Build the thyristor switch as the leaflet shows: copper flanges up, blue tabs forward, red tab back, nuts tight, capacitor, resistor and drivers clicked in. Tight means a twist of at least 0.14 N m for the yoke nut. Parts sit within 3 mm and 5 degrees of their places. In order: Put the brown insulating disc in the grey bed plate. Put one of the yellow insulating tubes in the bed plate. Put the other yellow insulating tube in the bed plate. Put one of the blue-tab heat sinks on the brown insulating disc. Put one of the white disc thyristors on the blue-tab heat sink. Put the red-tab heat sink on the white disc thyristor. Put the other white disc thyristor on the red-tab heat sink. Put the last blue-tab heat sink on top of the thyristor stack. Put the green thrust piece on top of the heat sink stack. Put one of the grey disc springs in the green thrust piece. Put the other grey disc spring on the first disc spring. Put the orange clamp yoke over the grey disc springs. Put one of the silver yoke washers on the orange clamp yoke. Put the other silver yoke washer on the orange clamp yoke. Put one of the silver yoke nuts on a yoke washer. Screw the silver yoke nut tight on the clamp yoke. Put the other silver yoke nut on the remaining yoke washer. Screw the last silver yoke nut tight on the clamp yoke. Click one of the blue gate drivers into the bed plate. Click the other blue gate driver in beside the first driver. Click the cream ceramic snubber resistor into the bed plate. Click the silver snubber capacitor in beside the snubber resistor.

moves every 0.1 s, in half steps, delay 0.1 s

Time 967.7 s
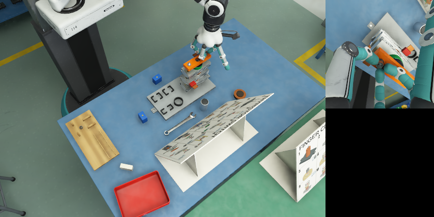C561 R543707433500600500421500439016t500484633i609465633m509513633r491513633l392465634e457599464

R497498500501398498500i502499498
R497498500501398498500l498499498
R497496500500398500500
R497496500500396500500i504499496l497500498
R497498500500396500500l496499496
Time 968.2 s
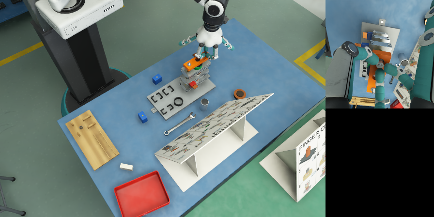C561 R543707433500600500508500400016t500484633i609465633m509513633r491513633l391464633e457599464

R496498499500398500500
R497498500500398500500
R497498500500396500500
R497498500500396500500
R497498500500398500500
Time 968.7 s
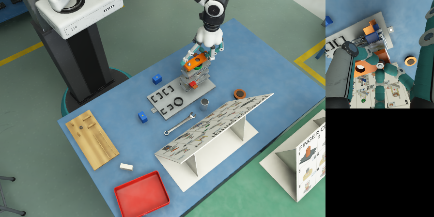C561 R543707433500600500588500452016t500484633i609465633m509513633r491513633l388463629e457599464

R497496500500398500500
R497498500500396500500
R497498500500396500500
R497498500500398500500
R497496500500398500500
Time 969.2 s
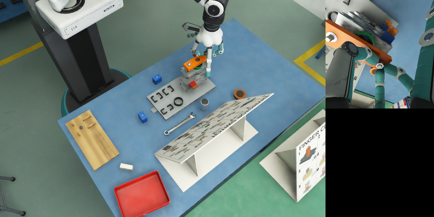C561 R543707433500600500593500538016t500484633i609465633m509513633r491513633l388463629e457599464

R497496500500398500500
R497498500500396500500
R497498500500396500500
R497498500500398500500
R496498499501398498500
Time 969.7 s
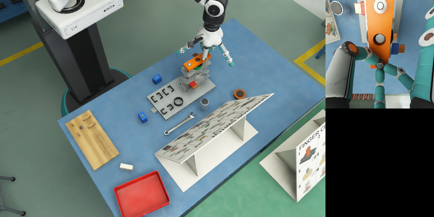C561 R543707433500600500510500600016t500484633i609465633m509513633r491513633l388463629e457599464

R496498499501396498500
R497496500500396500500
R497496500500398500500
R497498500500402500500
R497498500500436500500
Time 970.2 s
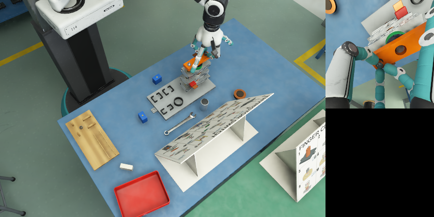C561 R543707433500600500423500564016t500484633i609465633m509513633r491513633l388463629e457599464

R497498500
hold
Rt500502500m499498500r501499500
Rt500505500m497495500r503496500
Rt500506500
Rt500503500m497495500r503496500
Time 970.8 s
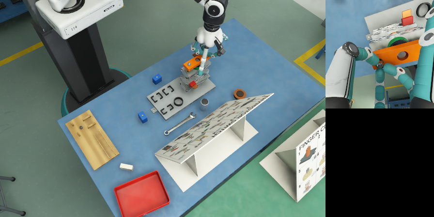C561 R543707433499600500417500556011t500486633i609465633m508511633r492512633l388463629e457599464

Rt500502498m499498498r500499499
Rt500503497i502499498m498497497r501498498l502501502
R497500500498504499500i500499500l504502504
R497498500498538499500i499500500l505502504
R497498500500580500500i499500501m498498498l505502505
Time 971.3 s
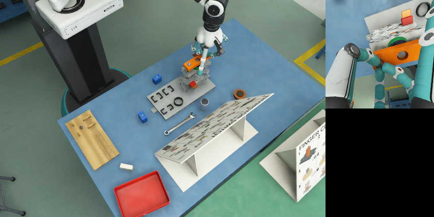C561 R543707433500600499425500566009t500487633i608465633m508510633r493510633l391465632e457599464

R497498500501600498500r501499499l505502504
R497498500501602498500i496501503l505501504
R497498500500602500500i499501501l502500502
R497500500500604500500l502500502
R497500500500604500500i499500501
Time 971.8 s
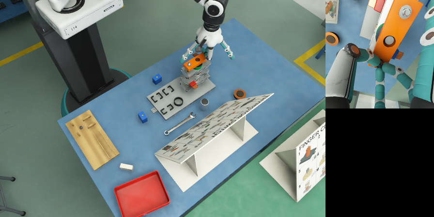C561 R543707433500600500502500600009t500487633i606466635m508510633r493511633l395466636e457599464

R497498500500604500500i499500501l499500499
R497498500500602500500
R497498500500602500500t500502499i501500499r501498499l497499497
R497500500500604500500
R497500500500604500500
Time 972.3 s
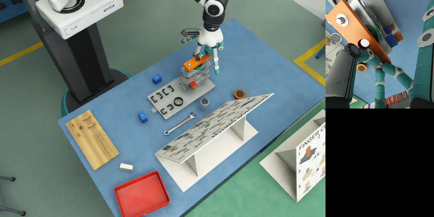C561 R543707433500600500590500544009t500488633i605466636m508510633r493511633l397467638e457599464

R496498499500602500500
R496498499501602498500
R496500499501604498500
R496500499500604500500
R496500499500604500500
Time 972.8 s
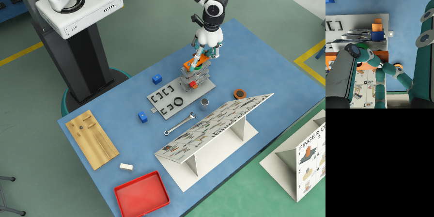C561 R543707433500600500586500449009t500488633i604466637m508510633r493511633l398466638e457599464

R496500499500602500500
R496498499500602500500
R496500499500604500500
R496500499500604500500m496499498r500497498
R496500499500602500500
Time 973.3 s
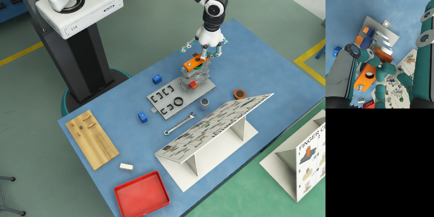C561 R543707433500600500505500400009t500488633i604466637m508510633r493511633l398466638e457599464

R496500499500602500500
R496500499500604500500
R496500502500604500500
R496500502498604499500
R494500501498602499500
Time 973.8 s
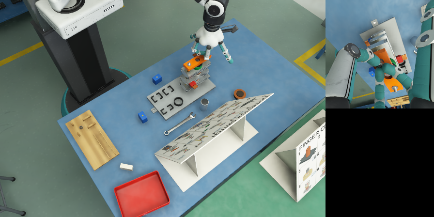C561 R543707433500600500419500441009t500487633i604466637m507510633r492510632l398466638e457599464

R496500499500602500500
R497500500500604500500
R497500500500580500500
R496500502500538500500
Rt500501499i502499499m499499499r501499499l498499498
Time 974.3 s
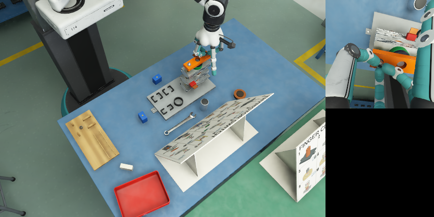C561 R543707433500600500401500512009t500487633i604467637m507510633r492510632l398466638e457599464

Rt500501500i501500500m500499500r501500500l499500500
Rt500499500m500501500r500501500
Rt500499500m500501500r499501500
Rt500498500m501502500r499502500
Rm501502500r498502500l501500501
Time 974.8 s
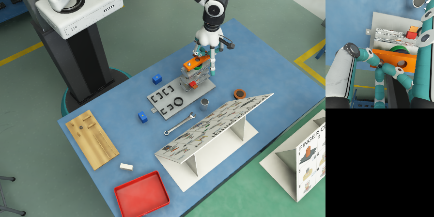C561 R543707433499600500401499513011t500486633i603467638m507510633r492511632l397467638e457599464

Rt500497500m502503500
Rm501502500r499501500
Rl499500500
Ri504498496m501501500l495499496
Rt500501500i505498496l494498495
Rr500501501l495498496
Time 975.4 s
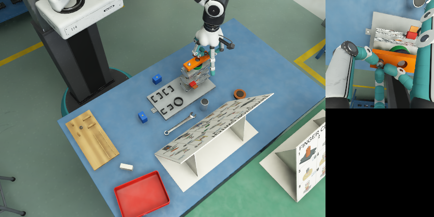C561 R543708433499600500401499513016t500483633i604466637m509513633r490512632l396466637e457599464

hold
R498496499501476498500i504499496l496499497
R498496499501434498500i504499496l496499496
R496498499500406500500l496499496
R497498500500398500500i503499498
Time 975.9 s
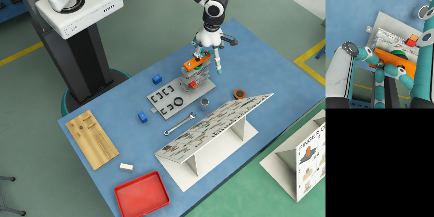C561 R543707433500600500405500470016t500484633i607466635m510513633r490513633l393465634e457599464

R497498500500398500500l493498493
R497498500500396500500i504498497
R497498500501396498500i504498496
R497498500501398498500l496499496
R496498499500398500500l496499496
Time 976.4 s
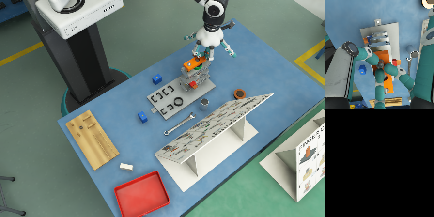C561 R543707433500600500472500404016t500484633i611464631m510513633r490513633l391465632e457599464

R497496500500396500500i503499498
R497496500500396500500l496498496
R497498500500398500500i502500498
R497498500500398500500i501500499
R497498500501396498500l496499496
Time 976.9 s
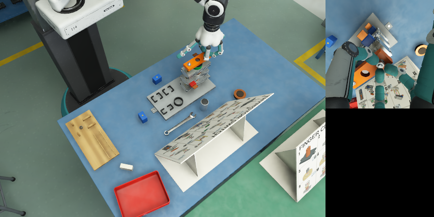C561 R543707433500600500565500424016t500484633i613463629m510513633r490513633l389464631e457599464

R497498500501396498500l497499497
R496498499500398500500
R497498500500398500500
R497498500500398500500
R497498500498396499500
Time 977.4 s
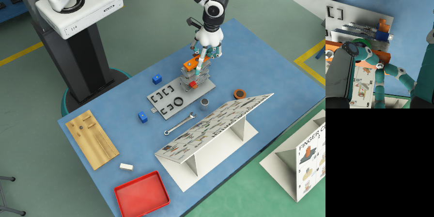C561 R543708433500600500599500513016t500484633i613463629m510513633r490513633l389464630e457599464

R497496500498396499500
R497496500500398500500
R497498500500398500500
R497498500500396500500
R497498500500396500500
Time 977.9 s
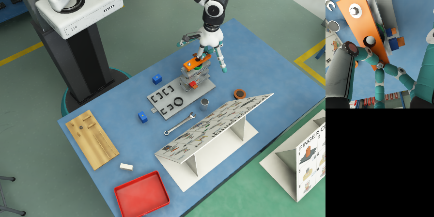C561 R543707433500600500543500590016t500484633i613463629m510513633r490513633l389464630e457599464

R497498500500398500500
R497498500500398500500
R497496500500396500500
R496496499500396500500
R496498499500398500500
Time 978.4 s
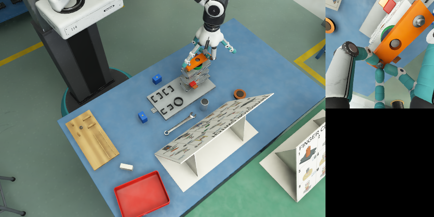C561 R543707433499600500448500586016t500484633i613463629m510513633r490513633l389464630e457599464

R497498500501408498500
R497498500501446498500
R497498500498482499500
hold
Rt500502500m499498500r501498500l499500499
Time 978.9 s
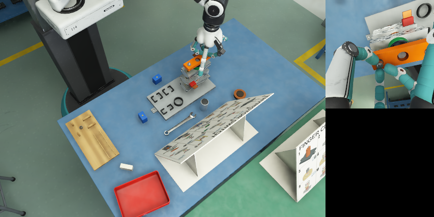C561 R543707433500600500417500555016t500484633i613463629m510513633r490513633l389464630e457599464

Rt500505500m497496500r503496500
Rt500505500m497496500
Rt500505500m497496500r503496500
Rt500502499m499499499r501499499
R496498499t500502497i496501504r501498497l500500499
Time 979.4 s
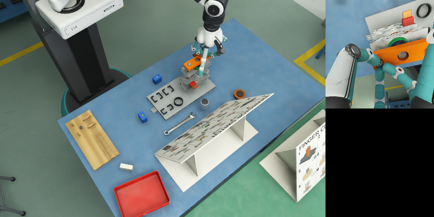C561 R543707433500600499417500555010t500487634i613463629m508511634r492510634l390464632e457599464

R496500499500510500500i495502505m499498497l501500501
R497498500500548500500i494502505l502500501
R497498500500586500500i497501503r501499499l501500500
R496498499501602498500
R496498499501604498500t500502499i497501502m499499499l504502503
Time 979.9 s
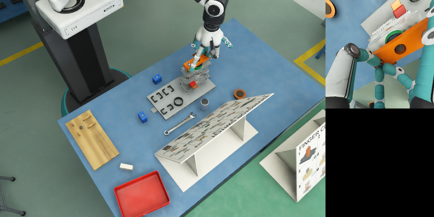C561 R543707433500600500458500591009t500487632i608465634m508510632r492510632l393465634e457599464

R497498500500602500500i498500501
R497498500500602500500
R497500500500604500500i497501502m499500500l502501502
R497500500500604500500
R497500500500602500500
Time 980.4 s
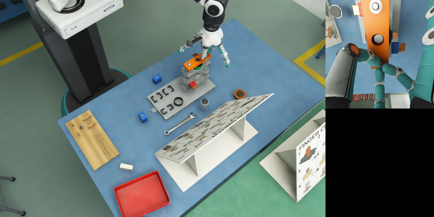C561 R543707433500600500544500590009t500488632i604466636m508510632r493511632l397467637e457599464

R497500500500602500500
R497500500500604500500
R497500500500604500500
R497500500501602498500
R497500500501602498500
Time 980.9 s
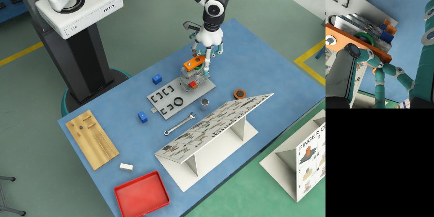C561 R543707433500600500599500512009t500488632i603467637m508510632r493511632l397467638e457599464

R497500500500604500500
R497500500500604500500
R497500500500602500500
R496500499500602500500
R496500499500604500500
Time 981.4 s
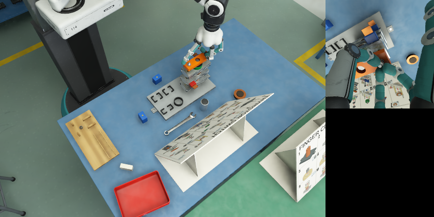C561 R543707433500600500557500418009t500488632i603467637m508510632r493511632l397467638e457599464

R497500500500604500500
R497500500500602500500
R497500500500602500500
R497500500500604500500
R496500499498604499500
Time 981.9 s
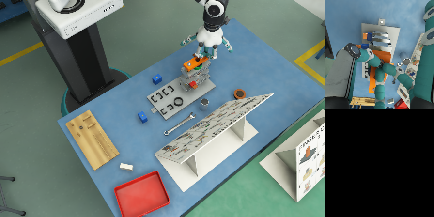C561 R543707433499600500463500407009t500488632i603467637m508510632r493511632l397467638e457599464

R496500499498604499500
R496500499500602500500
R497500498501602498500
R496500499500604500500
R496500499500602500500
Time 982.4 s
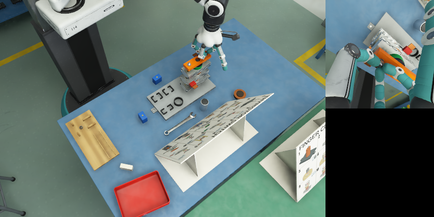C561 R543707433500600500402500481009t500488632i602467637m508510632r493510632l397467638e457599464

R497500500500572500500m498500499
R497500500500530500500
Rt500501500m499500500
Rt500499500m501500500r500501500
hold
Rm501501500r499501500
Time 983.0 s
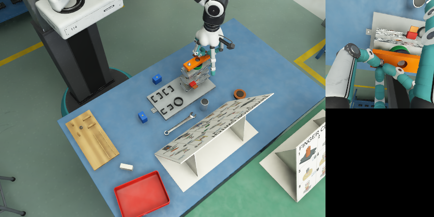C561 R543707433500600500401500513009t500488632i602467637m508511632r492510632l397467638e457599464

Rt500498500m501501500r499501500
Rt500497500m501502500r498502500
hold
Ri503499498r499501500l497499498
Ri506498495l494498495
Rt500500501i508497494l493497494
Ri507498494l494498494
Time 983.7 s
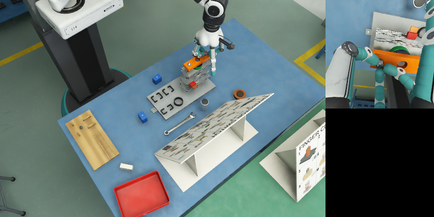C561 R543708433500600500401500513015t500484632i605466636m509512632r491512632l395466636e457599464

Rr500501501l495498496
Ri502500498
R496496499500470500500i502499498l498499498
R496496499500428500500i502499498
R497498500498404499500i502499498
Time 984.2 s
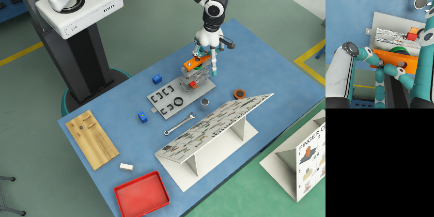C561 R543707433500600500400500496015t500484633i609465633m509513632r491513633l388463630e457599464

R497498500500398500500i504499496
R497498500500398500500i504499496
R497498500501400498500
R497498500501400498500
R497498500500400500500
